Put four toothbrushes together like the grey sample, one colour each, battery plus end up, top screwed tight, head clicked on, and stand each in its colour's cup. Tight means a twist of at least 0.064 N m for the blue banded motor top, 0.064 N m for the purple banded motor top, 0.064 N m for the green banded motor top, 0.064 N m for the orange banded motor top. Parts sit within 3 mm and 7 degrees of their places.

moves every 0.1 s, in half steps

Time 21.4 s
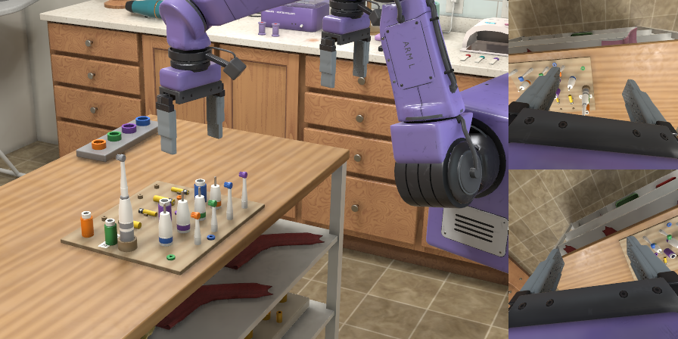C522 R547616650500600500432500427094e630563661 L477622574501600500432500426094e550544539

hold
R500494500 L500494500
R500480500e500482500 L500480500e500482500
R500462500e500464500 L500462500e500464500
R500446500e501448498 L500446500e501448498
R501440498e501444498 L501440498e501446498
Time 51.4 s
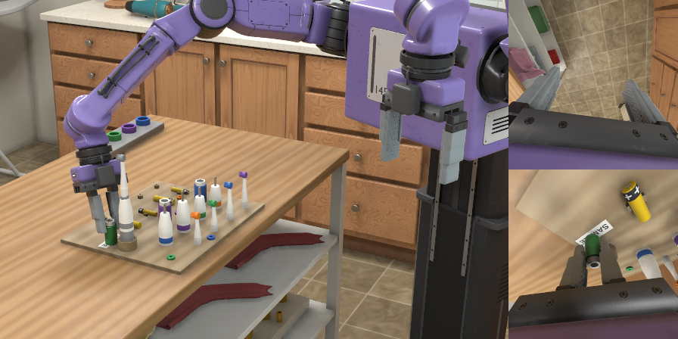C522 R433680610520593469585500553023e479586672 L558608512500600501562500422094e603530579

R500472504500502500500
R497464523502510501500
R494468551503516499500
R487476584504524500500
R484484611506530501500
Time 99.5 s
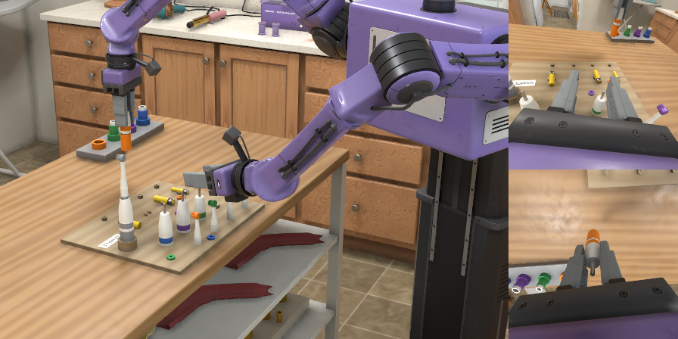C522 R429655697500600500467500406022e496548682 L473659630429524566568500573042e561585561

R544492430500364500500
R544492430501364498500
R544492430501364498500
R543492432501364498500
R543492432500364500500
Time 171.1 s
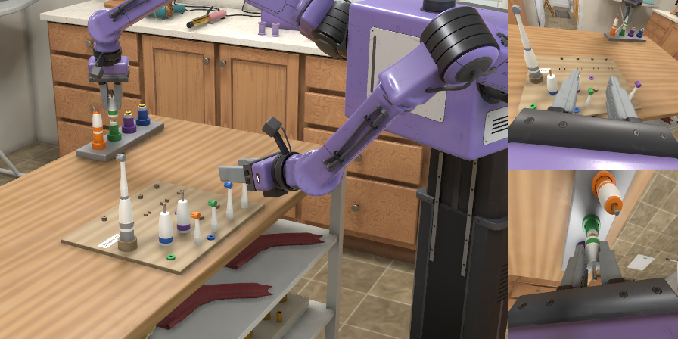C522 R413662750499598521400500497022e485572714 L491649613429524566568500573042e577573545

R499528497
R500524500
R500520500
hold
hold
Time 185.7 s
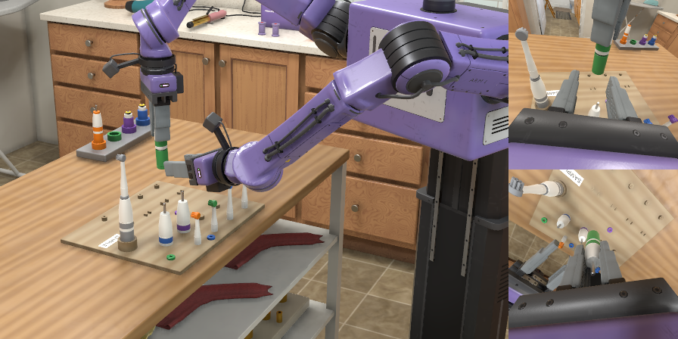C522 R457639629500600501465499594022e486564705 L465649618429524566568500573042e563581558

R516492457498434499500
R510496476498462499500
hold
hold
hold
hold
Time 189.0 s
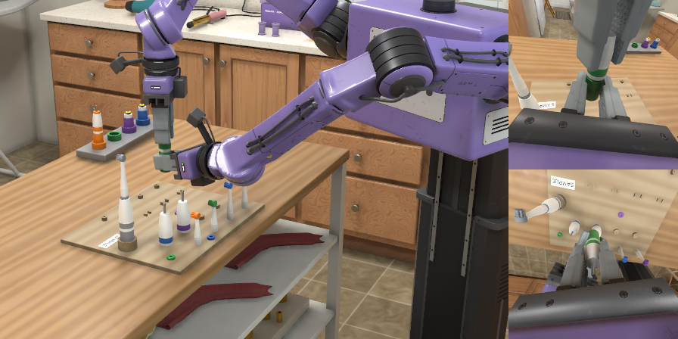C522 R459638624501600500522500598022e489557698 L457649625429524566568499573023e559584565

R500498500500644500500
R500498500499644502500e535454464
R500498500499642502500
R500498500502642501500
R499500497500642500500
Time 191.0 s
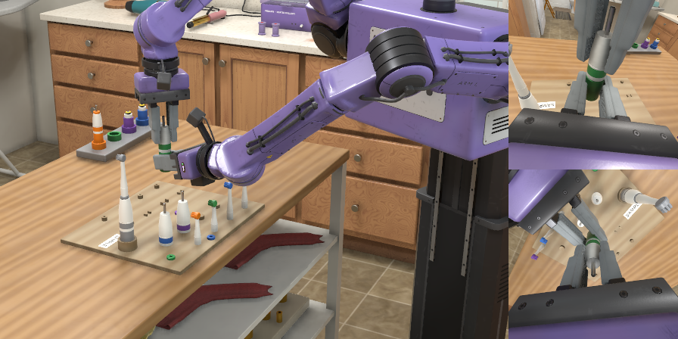C522 R459638624501600500403501475022e524540654 L457649625429524566568499573023e559584565

R500500500499640502500
R500500500499624502500e521512473
R500498500500600500500e508506489
R501498498500564500500
hold
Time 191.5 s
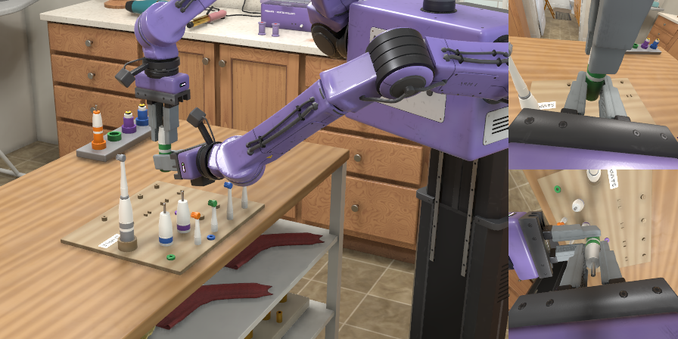C522 R459638624500600500418500557022e527541650 L457649625429524566568499573023e559584565

R500500500
hold
hold
R499500497500498500524
hold
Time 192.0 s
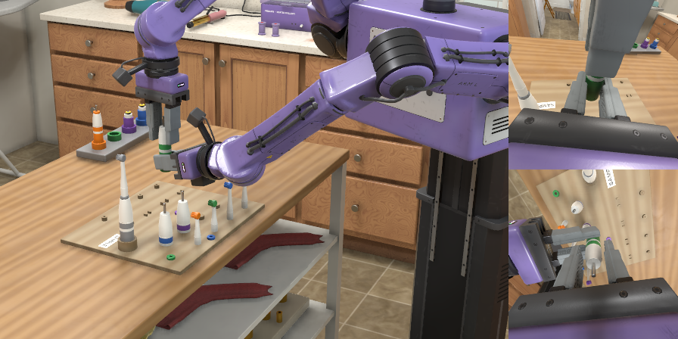C522 R459638624500600500420500560046e527541650 L458649625429524566568499573023e559584565

L500500500
hold
R502500501500486500500
R502500501500462500500
R502500501500430500500
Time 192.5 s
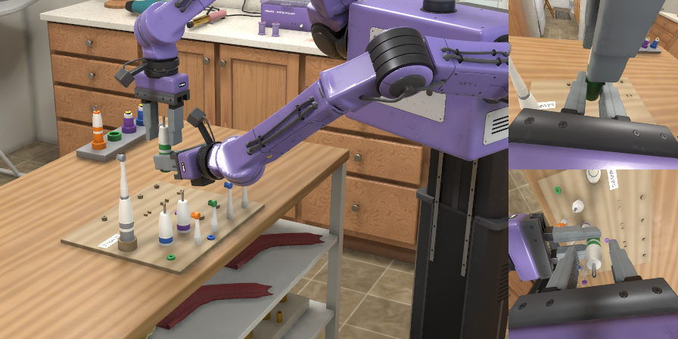C522 R459638624500600500413500550046e526541651 L458649625429524566568500573023e559584565

R501500503502402501500
R501500503502384501500
R500500500500374500500e467486550
R500500500500380500500
R500498500500396500500
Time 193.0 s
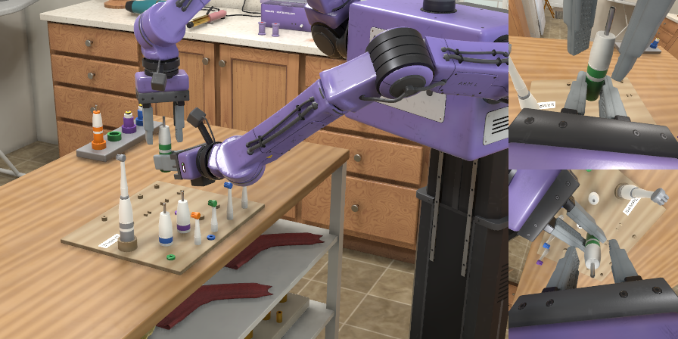C522 R459639624500600500403500476046e521539659 L458649625429524566568500573023e559584565

R500498500500426500500
R500498500500458500500
R501500498500484500467
hold
hold
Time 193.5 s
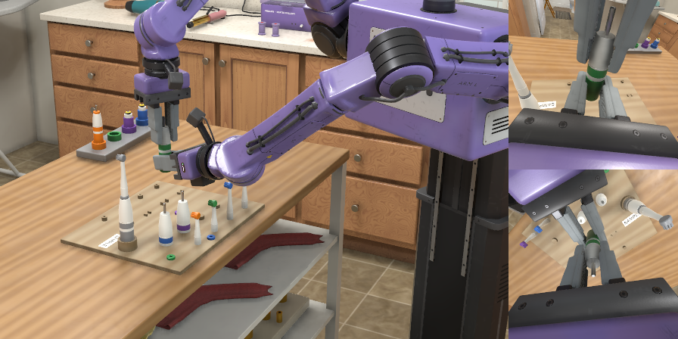C522 R459638624500600501416500445022e518538663 L457649625429524566568499573023e559584565

hold
R500500500498514499500
R500500500498538499500
R500500500499570502500
R500500500499598502500
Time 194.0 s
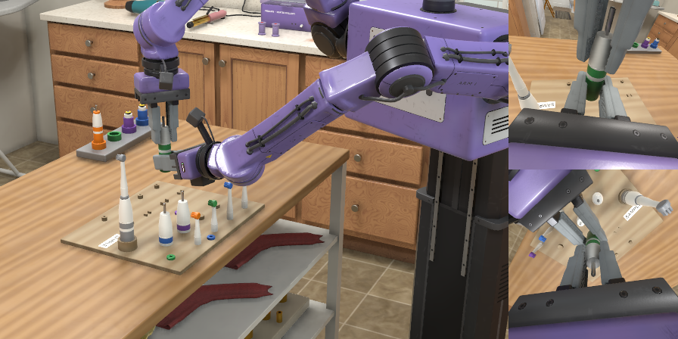C522 R459639624501600500408501461022e519538661 L457649625429525566568499573023e559584565

R501500498500610500500
R499500497500608500500
R499500497502594501500
R498500499501578503500
R500500500499556502500 L500498500499498502500
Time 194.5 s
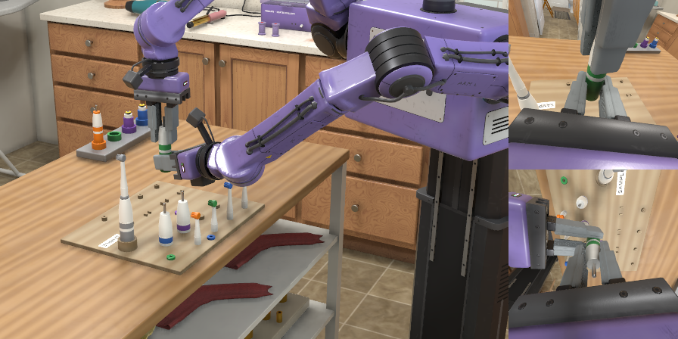C522 R459639624500600500405500532022e525540653 L458649625430524567569499573023e559584565

R502500501499532502500
hold
hold
hold
L498500499500498500519
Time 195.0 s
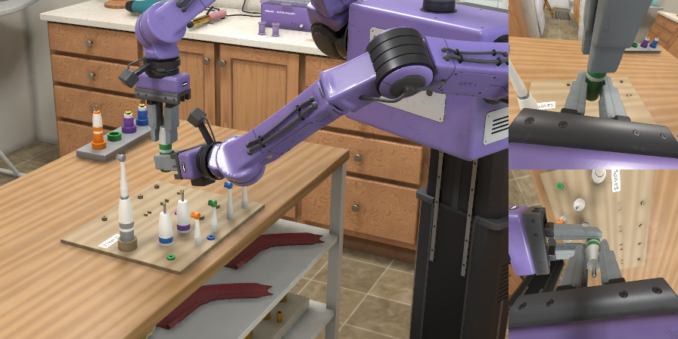C522 R459638624500600500411500545022e526541652 L458649626429524567569500573023e559584565

hold
R500500500
hold
L502500496
L509500491
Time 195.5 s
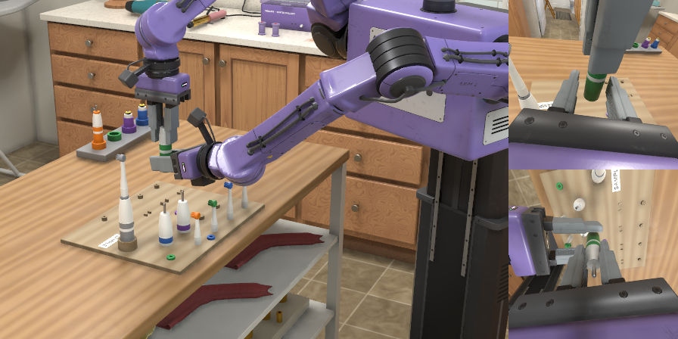C522 R459639624500600500411500545022e526541652 L458649625429524566568500573042e559585565

R500496500 L518498482e509486487
R500484500500498500500 L530498473
R500472504500496500500 L536500467
R493472521500486500500 L536500469
R485480542500476500500 L528500476
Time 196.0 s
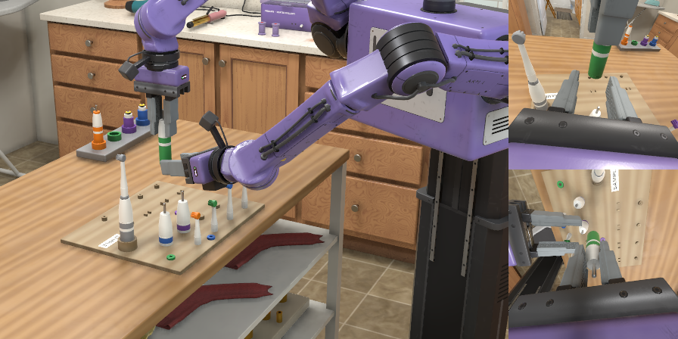C522 R459635625500600500409500541022e527540653 L464649619429524566568500574042e562581560

R473496572501462498500 L516500486
R462508598501452498500
R456520617500446500500
R454524625500444500500
R455526628502442501500
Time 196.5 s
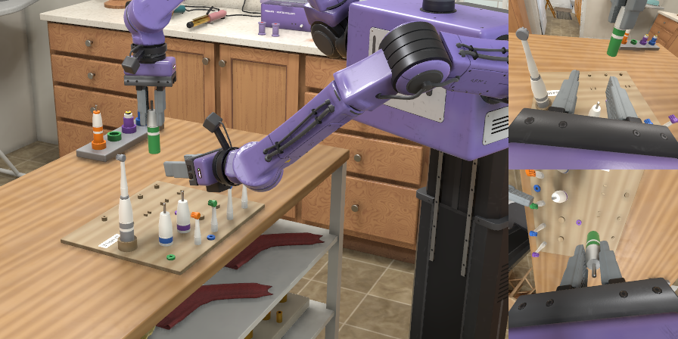C522 R450637647501600499400501506022e519537665 L465649618429524566568500573042e564581558

R455526628502440501500e445500587
R453526627502440501500
R453528629500440500500
R453528629500440500500
R453528629501440503500
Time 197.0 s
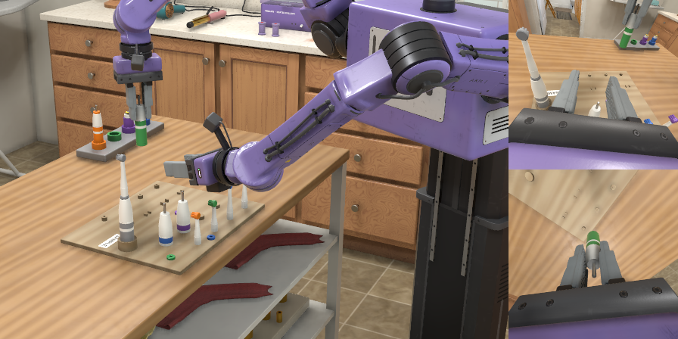C522 R441643672501600500406501466022e508538684 L465649618429524566568500573042e564581558

R453528627501442503500
R453526627502442501500
R453526629502442501500e467542598
R453526629502440501500
R453528629502440501500
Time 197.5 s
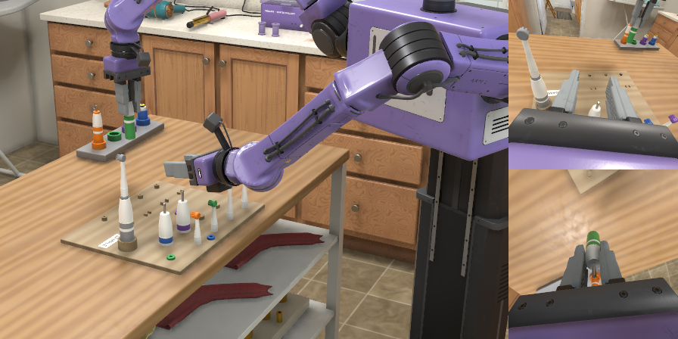C522 R430649702500600500432500426022e500546704 L465649618429524566568500573042e564581558

R454526630502440501500
R453526629502442501500
R453526629502442501500e477568565
R451526628502440501500e475574557
R452526626501440503500
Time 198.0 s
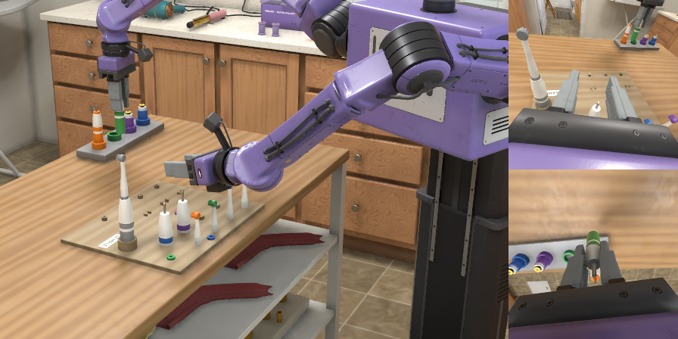C522 R421655726501600500466500406022e495560720 L465649618429524566568500573042e564581558

R454524621499444502500
R458522609501450503500
R469516588502460501500
R476510562502472501500
R486502535502484501500
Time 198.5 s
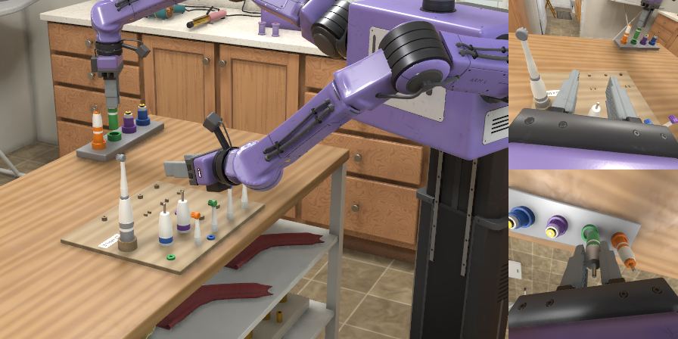C522 R413660748501600500502500400022e490577729 L465649618429524566568500573042e564581558

hold
R498498504
hold
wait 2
R501512498499500497500
R503524499500500496500
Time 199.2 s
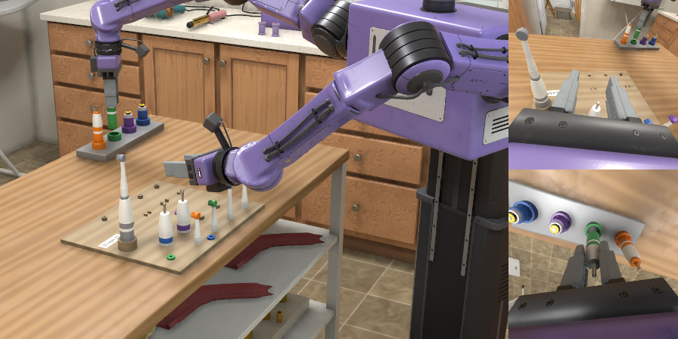C522 R412660750500600500504500400022e489579729 L465649618429524566568500573042e563581558

R502536501500500496500
R500536500
R500532500
R500524500
R500514500
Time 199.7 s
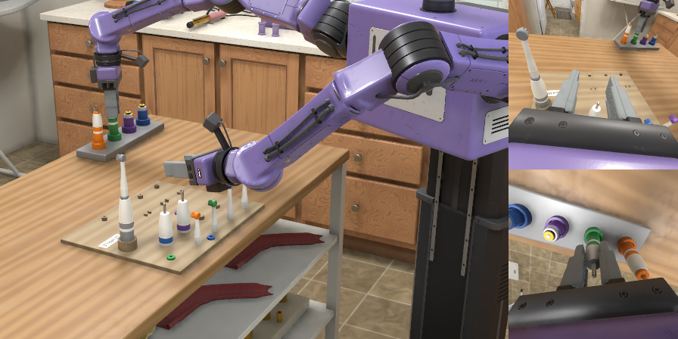C522 R413667750503600500504500400022e487584728 L465649618429524566568500573042e563581558

hold
hold
hold
R500504500500500500515 L510490489
R500502500500500500514 L524478476
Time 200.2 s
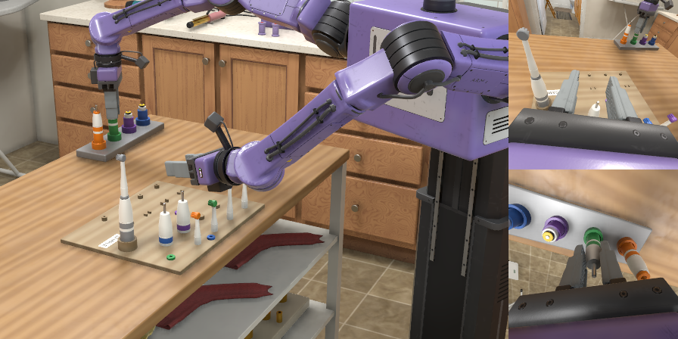C522 R413668750502600500504500400036e487585727 L466648617429524566568500573042e564580557

R501486498 L542462459
R502460501 L553452451e548444464
R503430499 L552452453
R505414496500498500507 L542462463
R509420478500496500500 L525478479
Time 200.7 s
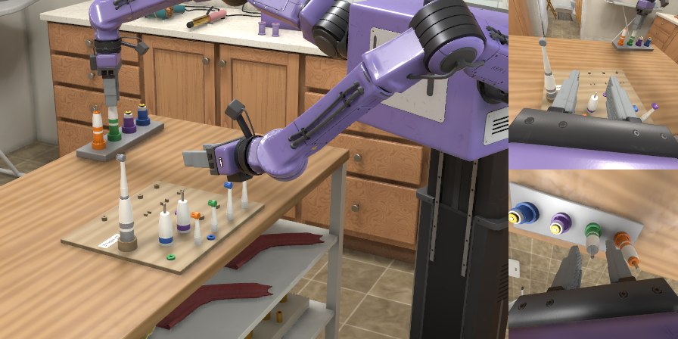C522 R413657749502600500504500400043e489580728 L476639608429524566568500574042e573571551

R517438455500492500500
R531462424500488500500
R543480396500486500500e528408468
R554496379500486500500e521404439
R560504373498486499500e517412425 L503498499
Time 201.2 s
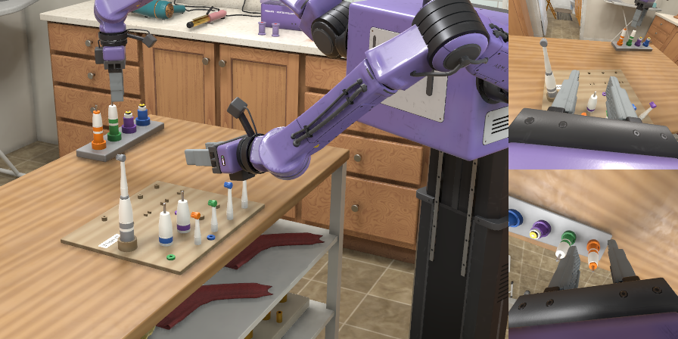C522 R420651731501600501513500401043e495562724 L476639608429524566568500573042e574569550

R560512373498486499500
R558514372498486499500
R556516371498486499500
R556514371498486499500
R556514369498484499500
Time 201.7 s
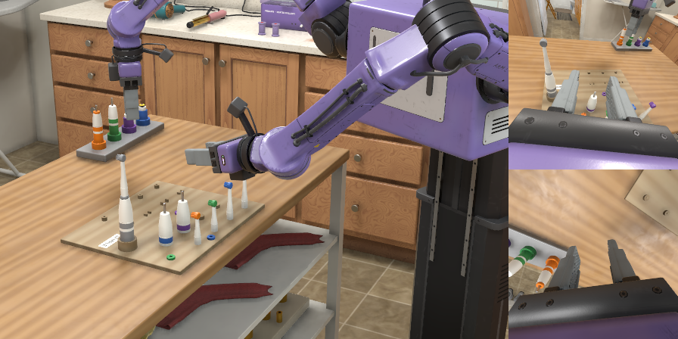C522 R433653704501600500523500403043e499549710 L476639608429524566568500573042e574569550

R556514369500484500500
R556514369500484500500 L501500498
R556514369500486500500e507480445
R557514370498486499500e507484445
R557514370498486499500
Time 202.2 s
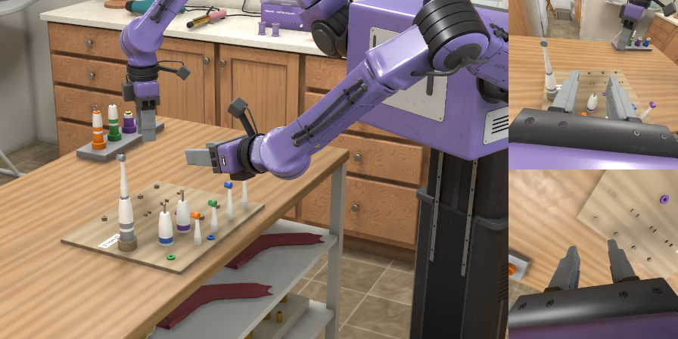C522 R444656676501600501533500406043e501543697 L476639608429524566568500573042e574569550

R557514374498484499500
R556514371498484499500 L500500500
R556514371497486501500
R556514371497486501500
R556514371499486502500
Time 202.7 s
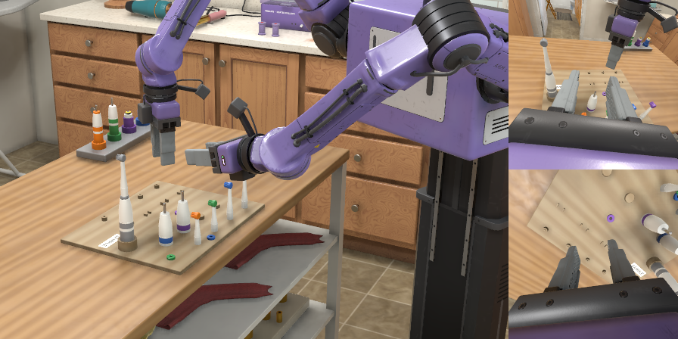C522 R455659652500600501543500409043e503542682 L476639608429524566568500573042e574569550

R554514372500484500500
R552518380498486499500
R548522392498486499500
R536526419497490501500
R523526444497492501500
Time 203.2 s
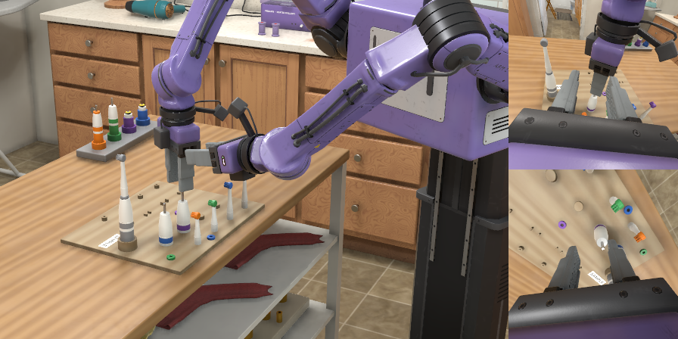C522 R466663627500600501552501414043e505545666 L476639608429524566568500573042e574569550

R512520473
hold
hold
R500498500500500500500
hold
hold
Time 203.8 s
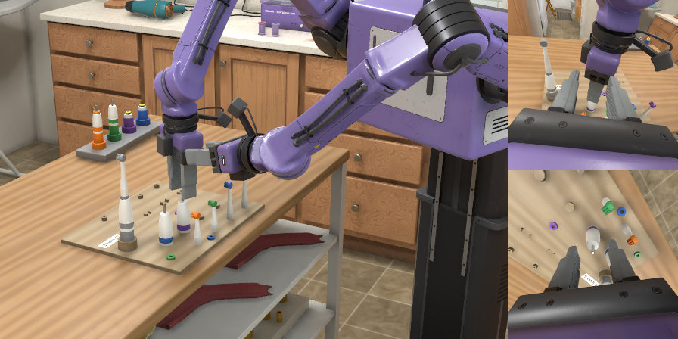C522 R467666624500600500553500415043e505546663 L476639608429524566568500573042e574569550

R499518502
R499540502
R499564502
R500574500
R500568500
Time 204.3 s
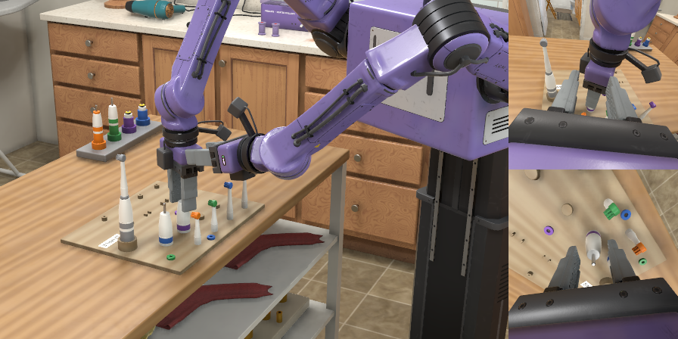C522 R467674624500600500553500415043e501552660 L476639608429524566568500573042e574569550

R500552500
R500530500
hold
R500502500
R500500500500500500474
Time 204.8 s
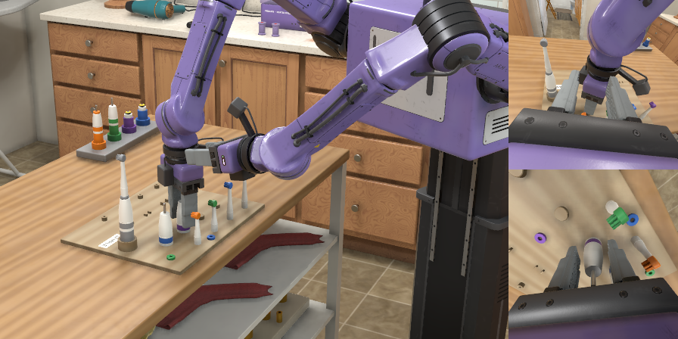C522 R467681624500600500553500415043e499556657 L476639608429524566568500573042e574569550

hold
hold
hold
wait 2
R500482500
R500468504
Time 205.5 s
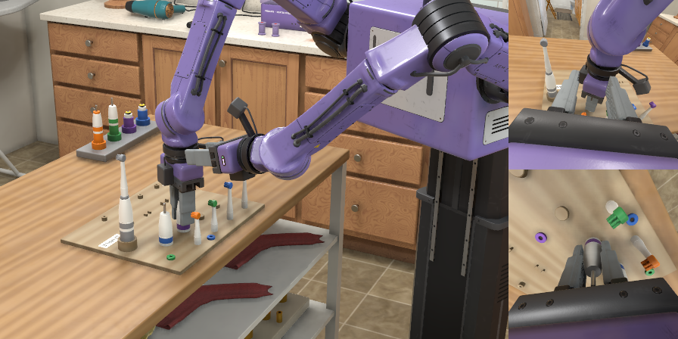C522 R467681624500600500553500415025e499556657 L476639608429524566568500573042e574569550

R496460516
R489462537
R478468568e492474559
R468474596500498500500
R461482617
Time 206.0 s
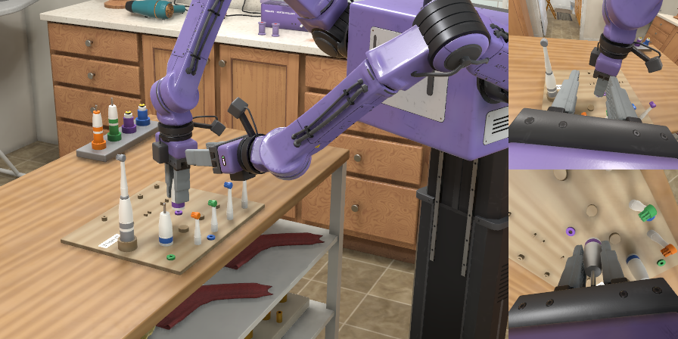C522 R463673636500600500553500415025e499550667 L476639608429524566568500573042e574569550

R458484627
R456486631
R455486632
R457488633502498501500
R457486633
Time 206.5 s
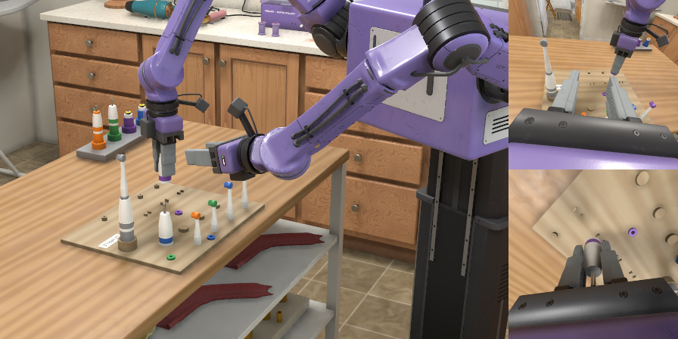C522 R454670664500600499554499416025e497547687 L476639608429524566568500573042e574569550

R457486633
R456486635
R456486635503498499500
R454486634
R455486632e508522583
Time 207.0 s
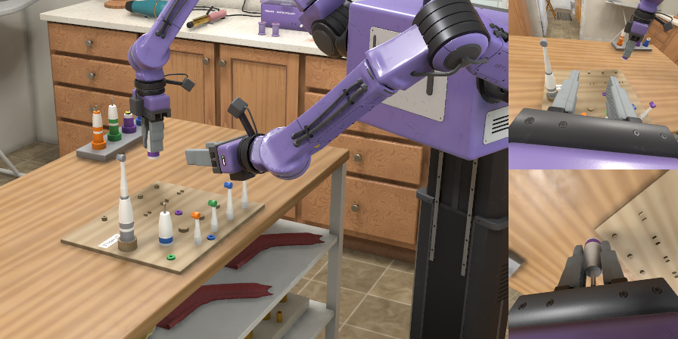C522 R444667692500600500555500417025e497548705 L476639608429524566568500573042e574569550

R455488632e509524577
R457488633e504522556
R456488635502498501500e497518528
R455486632e488518510
R455484632e483524507
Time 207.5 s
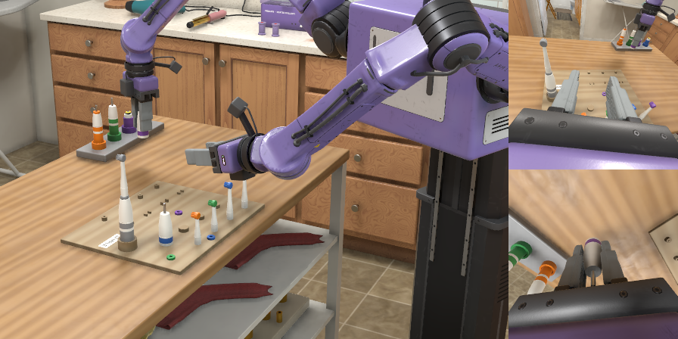C522 R435665721500600500556500417025e498553717 L476639608429524566568500573042e574569550

R453484631e484534521
R455486632500498500500e482544529
R457486633e480554534
R458486632
R459486625
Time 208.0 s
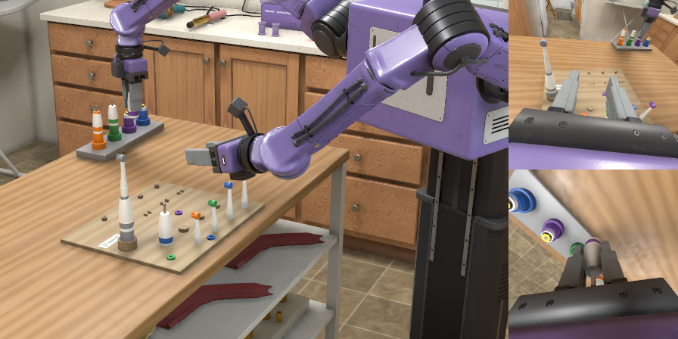C522 R425661749501600499557499418025e493563723 L476639608429524566568500573042e574569550

R461488613502498501500
R469492590
R477494565
R488496536
hold
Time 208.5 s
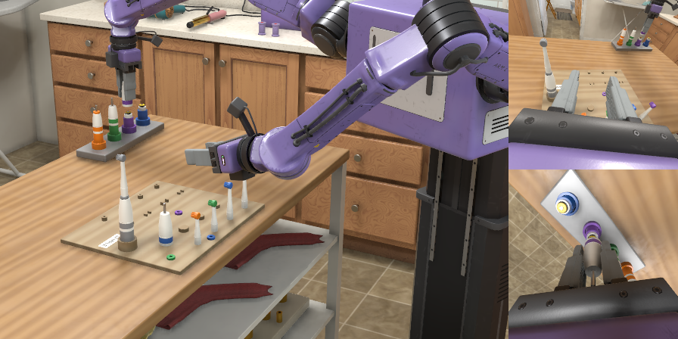C522 R420660765501600500558499418025e491578730 L476639608429524566568500573042e574569550

hold
hold
hold
R500512500
R503524499
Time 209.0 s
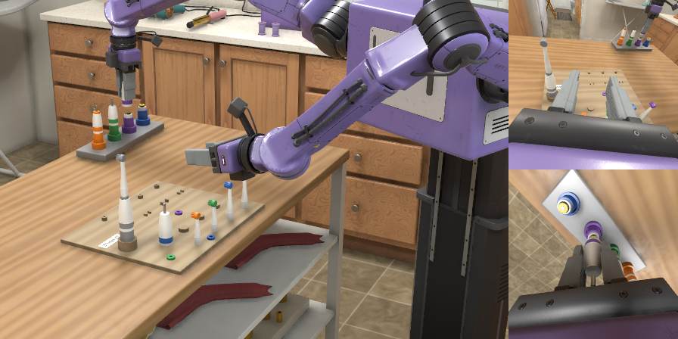C522 R420661765501600500558500418025e491578730 L476639608429524566568500573042e574569550

R503534499
R503534499
R500530500
R500524500
hold
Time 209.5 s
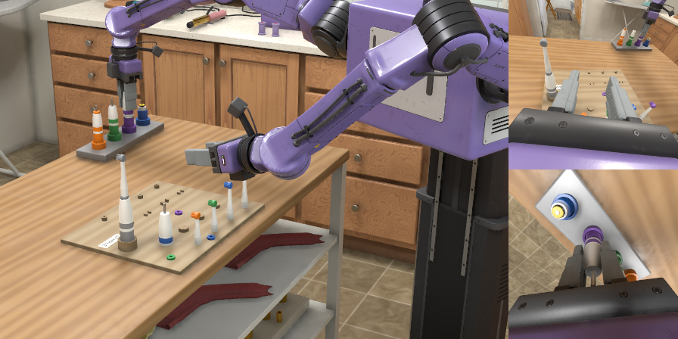C522 R420667765501600500558500418025e490582730 L476639608429524566568500573042e574569550

hold
hold
hold
R500506500500528500500
R500506500499560502500
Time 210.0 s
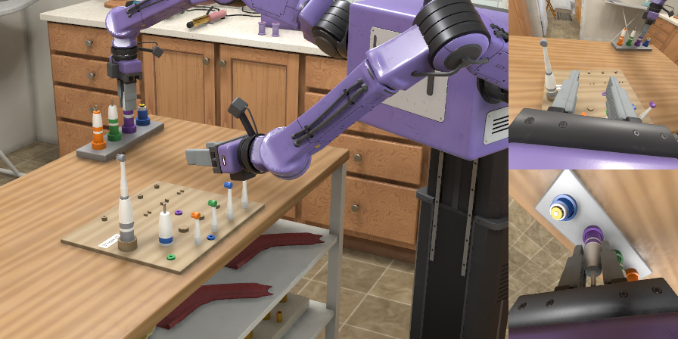C522 R420667765500600500551500414025e490582730 L476639608429524566568500573042e574569550

R500506500499598502500
R498506499500622500500
R498506499498636499500
R498506499498640499500 L498500499
R498506499499642502500
